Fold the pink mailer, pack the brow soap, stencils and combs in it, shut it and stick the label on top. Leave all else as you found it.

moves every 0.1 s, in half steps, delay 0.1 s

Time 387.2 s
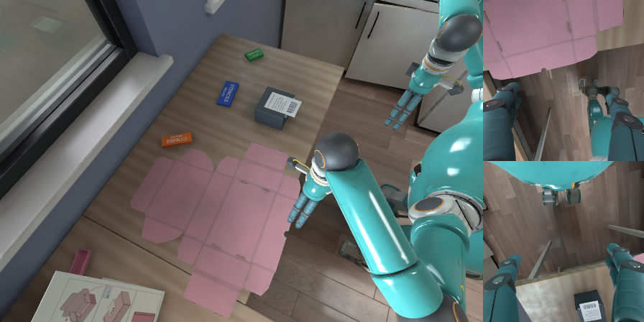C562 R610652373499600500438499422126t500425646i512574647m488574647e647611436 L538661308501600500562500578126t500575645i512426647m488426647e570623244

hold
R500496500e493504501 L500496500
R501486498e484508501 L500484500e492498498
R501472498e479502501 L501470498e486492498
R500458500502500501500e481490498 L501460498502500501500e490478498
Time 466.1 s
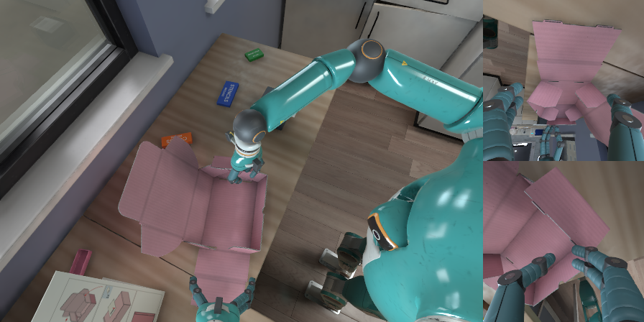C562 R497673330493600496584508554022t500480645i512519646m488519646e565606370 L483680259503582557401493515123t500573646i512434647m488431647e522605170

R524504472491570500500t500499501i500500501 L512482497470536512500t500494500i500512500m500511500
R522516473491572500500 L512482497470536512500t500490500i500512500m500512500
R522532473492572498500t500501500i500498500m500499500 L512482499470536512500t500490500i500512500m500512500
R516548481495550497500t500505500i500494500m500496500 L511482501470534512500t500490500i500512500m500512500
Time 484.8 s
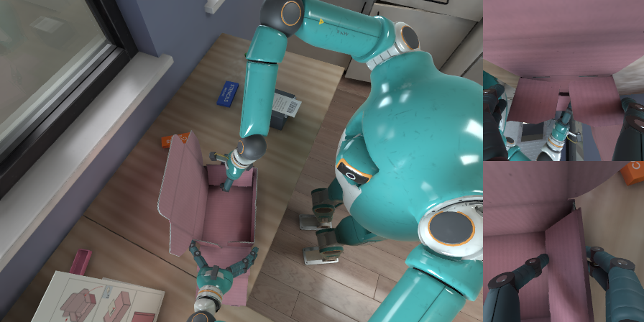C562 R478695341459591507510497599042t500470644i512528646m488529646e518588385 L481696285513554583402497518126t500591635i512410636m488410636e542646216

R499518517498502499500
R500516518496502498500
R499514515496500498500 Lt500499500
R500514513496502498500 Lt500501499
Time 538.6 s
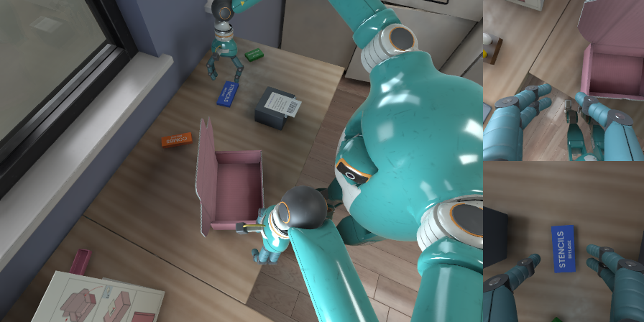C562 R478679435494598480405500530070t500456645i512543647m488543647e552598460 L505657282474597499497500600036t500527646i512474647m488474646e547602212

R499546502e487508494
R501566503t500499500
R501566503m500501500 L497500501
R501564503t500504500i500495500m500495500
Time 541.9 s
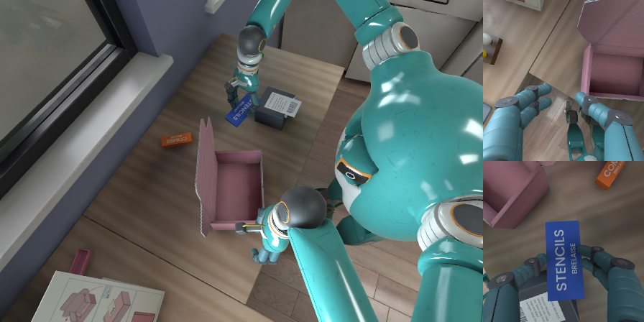C562 R496672389484598486433500574047t500467645i512529646m488534647e546583449 L505657282474597499497500600036t500527646i512474647m488474646e547602212

R515484392498536499500e447462415
R503498389498536499500e440468401
R491504388500534500500e438478387
R486508389501534498500e445486386
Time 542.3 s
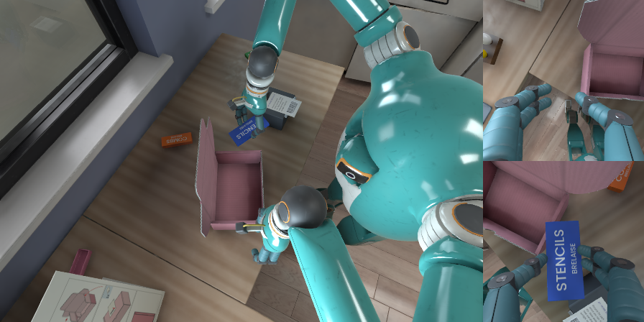C562 R498669365481598491454500589047t500467645i512529646m488534647e533576428 L505657282474597499497500600036t500527646i512474647m488474646e547601212

R484508389500534500500e452496380
R485508391500534500500e464500384
R483510390498534499500e472506381
R483510390497532501500
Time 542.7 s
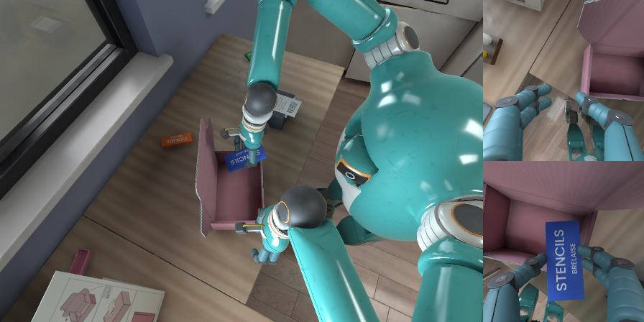C562 R495671344480598496475499597047t500467645i512529646m488534647e526576408 L505657282474597499497500600036t500527646i512474647m488474646e547601212

R484512389499532502500
R487508414500526500500
R494504460
hold
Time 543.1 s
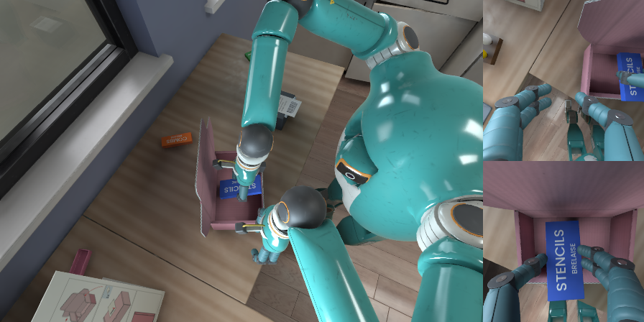C562 R491673321480598500498499600047t500467645i512529646m488534647e522580384 L505657282474597499497500600036t500527646i512474647m488474646e547601212

R499498502499500502500
hold
hold
R491542500
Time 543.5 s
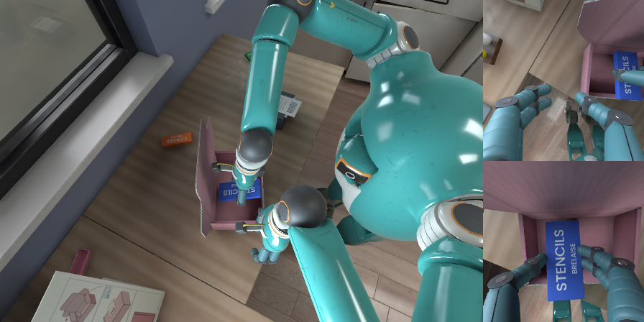C562 R491673321479598500499500600047t500467645i512529646m488534647e522580384 L505657282474597499497500600036t500527646i512474647m488474646e547601212

R484582501500502500500
R488602501
R495592502t500508499i500497500m500490499
R502570501t500503500i500499500m500497500e490536480
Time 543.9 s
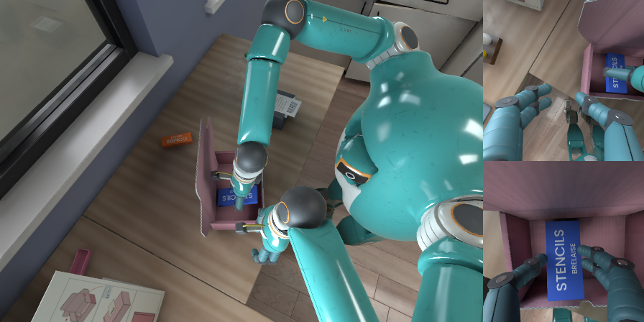C562 R488689321480598500500500600047t500467645i512529646m488534647e518591379 L505657282474597499497500600036t500527646i512474647m488474646e547601212

R502544501t500499500i500501500m500501500e496522485
R500520500t500498500i500502500m500502500e499510493
Rt500497500i500504500m500504500e499504497
Rt500496500i500505501m500504500
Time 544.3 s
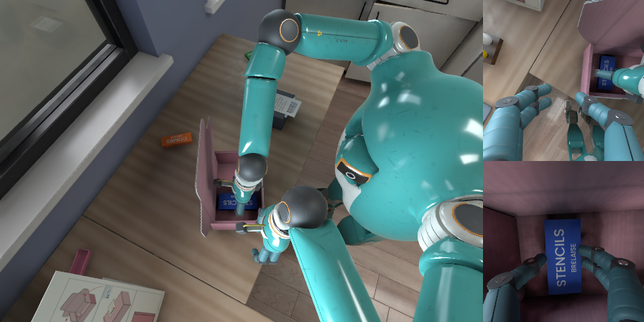C562 R489697321479598500500500600050t500465645i512529646m488536647e517594377 L505657282474596499497500600036t500527646i512474647m488474646e547601212

Rt500497500i500506501m500502500
Ri500507502
Ri500507502
Ri500507502
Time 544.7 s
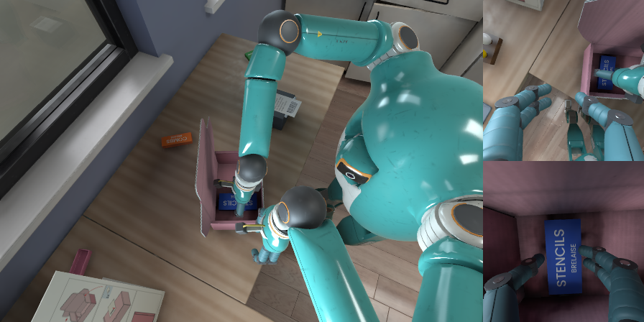C562 R489697321479598501500499600056t500462645i512532645m488538647e517594377 L505657282474597499497500600036t500527646i512474647m488474646e547601212

R500506500
Ri500504501m500498500
R500496500
R500466500i500501500
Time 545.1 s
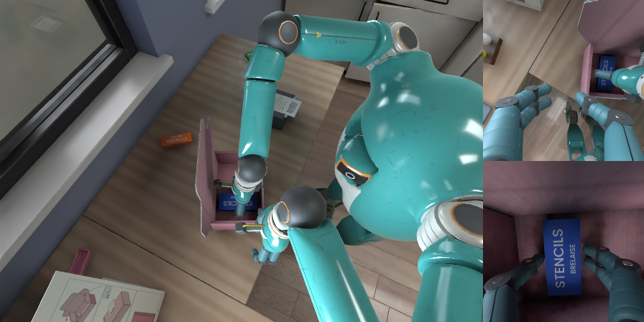C562 R488698321479598500500499600059t500462645i512538647m488538647e517594377 L505657282474597499497500600036t500527646i512474647m488474646e547601212

R500436500i500499500
R500422500i500499499
R502422501
R507424499
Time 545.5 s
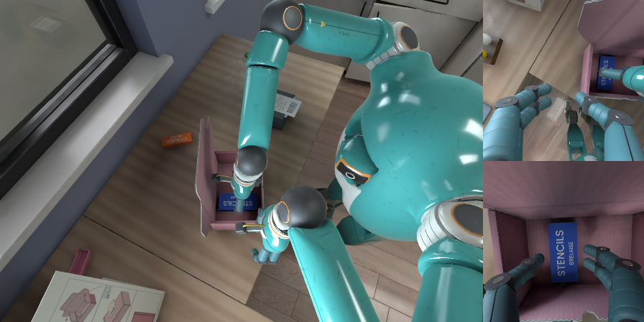C562 R489685321479598500500500600058t500462645i512537647m488537647e520586381 L505657282474596499497500600036t500527646i512474647m488474646e547601212

R513430500
R511456501
hold
hold
